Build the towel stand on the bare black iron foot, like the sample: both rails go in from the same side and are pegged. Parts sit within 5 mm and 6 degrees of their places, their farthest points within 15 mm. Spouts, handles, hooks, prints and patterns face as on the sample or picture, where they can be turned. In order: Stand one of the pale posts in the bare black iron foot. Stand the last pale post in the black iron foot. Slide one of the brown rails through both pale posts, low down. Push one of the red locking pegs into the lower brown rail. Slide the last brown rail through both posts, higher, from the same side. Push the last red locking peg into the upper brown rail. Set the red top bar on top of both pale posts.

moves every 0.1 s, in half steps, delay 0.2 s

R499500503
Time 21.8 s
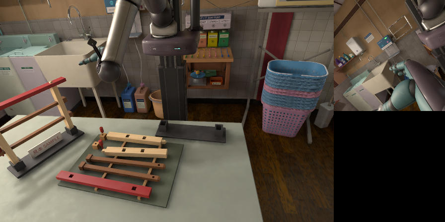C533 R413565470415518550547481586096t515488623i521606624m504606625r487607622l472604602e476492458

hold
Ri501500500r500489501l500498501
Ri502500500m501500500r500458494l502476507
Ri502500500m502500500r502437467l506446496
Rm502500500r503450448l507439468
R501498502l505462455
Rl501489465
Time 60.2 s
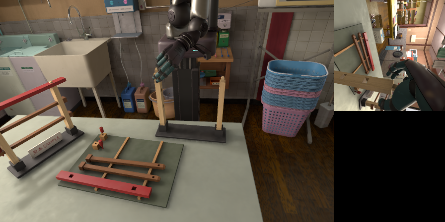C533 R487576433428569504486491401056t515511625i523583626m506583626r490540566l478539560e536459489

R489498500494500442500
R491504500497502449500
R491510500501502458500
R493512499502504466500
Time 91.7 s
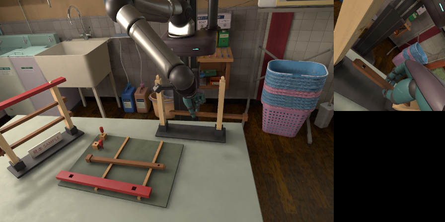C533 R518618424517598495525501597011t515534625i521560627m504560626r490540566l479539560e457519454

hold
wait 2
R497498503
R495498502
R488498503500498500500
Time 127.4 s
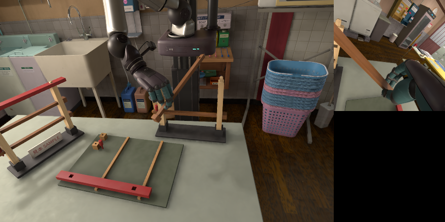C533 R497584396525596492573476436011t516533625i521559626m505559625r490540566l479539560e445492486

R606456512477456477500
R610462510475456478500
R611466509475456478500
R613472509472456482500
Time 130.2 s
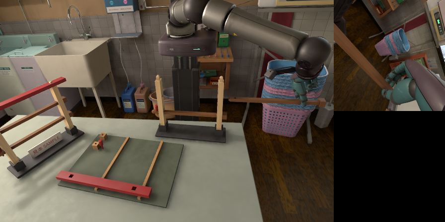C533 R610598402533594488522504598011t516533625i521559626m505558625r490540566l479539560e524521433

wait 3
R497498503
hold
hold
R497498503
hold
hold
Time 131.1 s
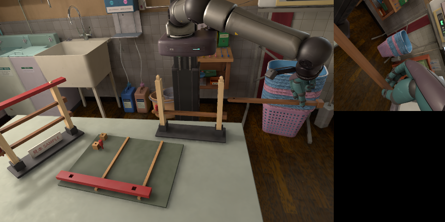C533 R609598402532594488520505598011t516533625i521559626m505558625r490540566l479539560e525521433

R495498504
R491498504
R485498507
R479498507
R477498508
R475498509
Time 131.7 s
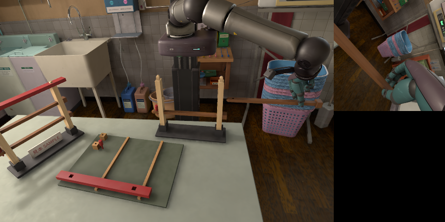C533 R608598403532594488520505598011t516533625i521559626m505558625r490540566l479539560e523520433

R474498510
R470498511
R459498512
R449498514
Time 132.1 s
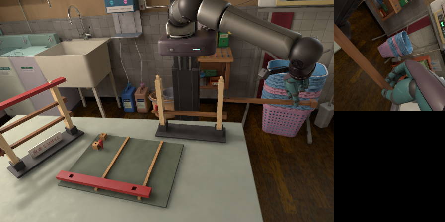C533 R604598404532594488520505598011t516533625i521559626m505558625r490540566l479539560e520519433

R439498516
R434498519
R430498520
R428498519503498501500
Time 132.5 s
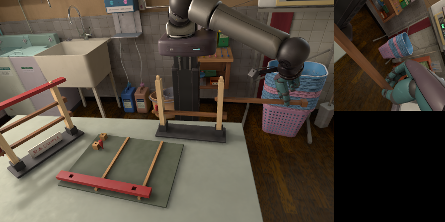C533 R597598406532594488520506598011t516533625i521559626m505558625r490540566l479539560e512516433

R428498519
R428498519
R430498520500500500500
R429498518
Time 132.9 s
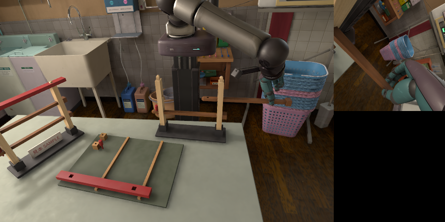C533 R583598409532594489519505598011t516533625i521559626m505558625r490540566l479539560e499512436

R430498520
R430498520
R437498517
R447498515
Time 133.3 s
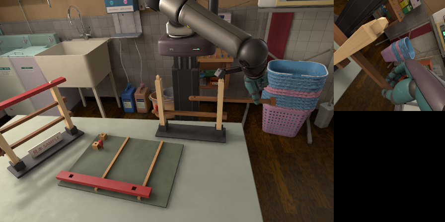C533 R572598411532594489520505598011t516533625i521559626m505558625r490540566l479539560e491509438

R463498510
R476498506
hold
hold
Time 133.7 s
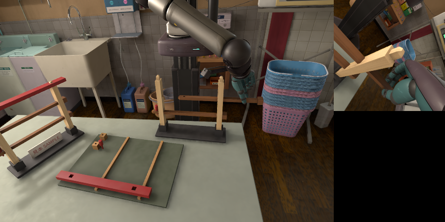C533 R563598414532594489520505598011t516533625i521559626m505558625r490540566l479539560e484507441

R497498503
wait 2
Rt499501500i500499500m499500500
Rt501500500i500500501m500499500
Rt500498500i500502500m500502500
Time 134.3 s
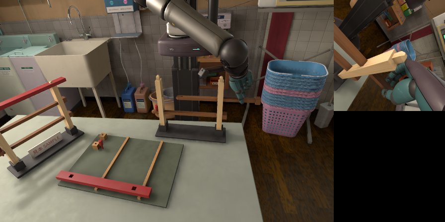C533 R562598414532594489519505598011t516533625i521559626m505559625r490540566l479539560e483507442

Rt500497499i499504499m500504499
Rt500491499i500511499m500510499
Rt499493499i501508499m501508500
Rt499496500i502504500
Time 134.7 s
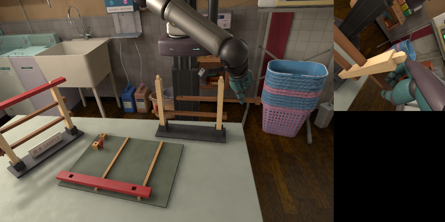C533 R562598414532594489519505598018t516530625i521563626m504562625r490540566l479539560e483507442

Rt499500500i502500500m502501501
R497490503498504501500m501500500
R495476502497512499500t500501500
R487454501496524500500
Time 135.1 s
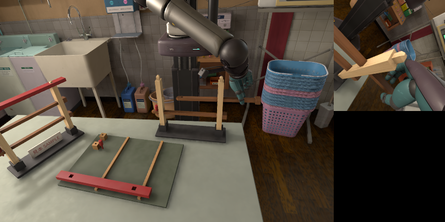C533 R562598414532594489520505598030t515524625i523569626m506569626r490540566l479539560e483506442

R482434499493536499500
R475420494491548500500
R471416489488556499500
R469420483488564497500
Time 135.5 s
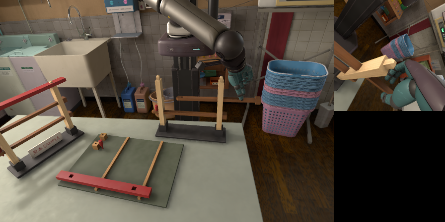C533 R560590413530594481534508594029t515525625i523569626m506568625r490540566l479539560e478497449

R468426482488566497500
R467436480488568497500
R467446480487568495500
R469454479487568495500
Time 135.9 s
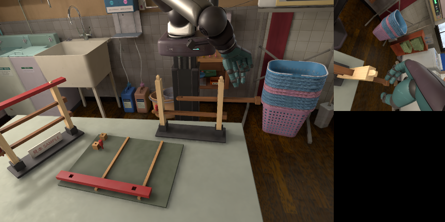C533 R554577409520592465566513574029t515525625i523569626m506568625r490540566l479539560e472484463

R469460479486568493500
R470466481486568493500
R470472483486568493500
R471478484488568492500
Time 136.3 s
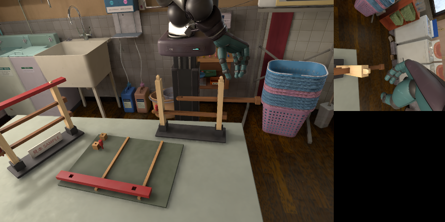C533 R548569405506588453591515540029t515525625i523569626m506568625r490540566l479539560e472473475

R472484486488568492500
R471488489487568490500
R473492492489568490500
R473496494489568490500
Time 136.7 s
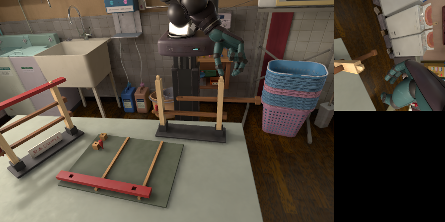C533 R543565402491585448599513504029t515525625i523569626m506568625r490540566l479539560e478465482

R475502498491568489500
R474506501491568489500
R474508505491566489500
R474512510492566488500e591484508
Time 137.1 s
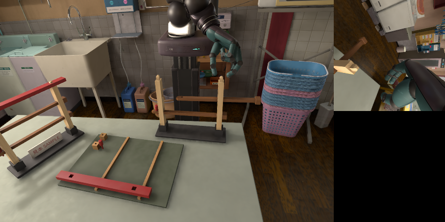C533 R537565400473583451591505458029t515525625i523569626m506568625r490540566l479539560e497456489

R474518516494566487500
R474526520496566486500
R475534527499566487500
R474544536501568488500
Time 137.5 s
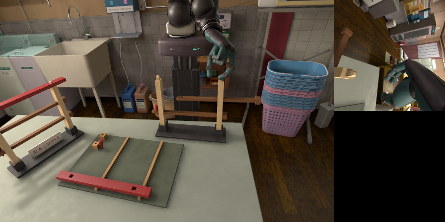C533 R533568402462584460567496426029t515525625i523569626m506568625r490540566l479539560e510454489

R476550544503568488500
R479558551506568489500
R481564556508566488500
R484570557509564490500
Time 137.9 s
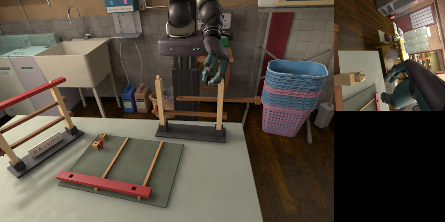C533 R529575408456587477532492406029t515525625i523569626m506568625r490540566l479539560e516456484

R486574557509562491500
R486572548510554493500
R486568537509544496500
R488556523505528498500
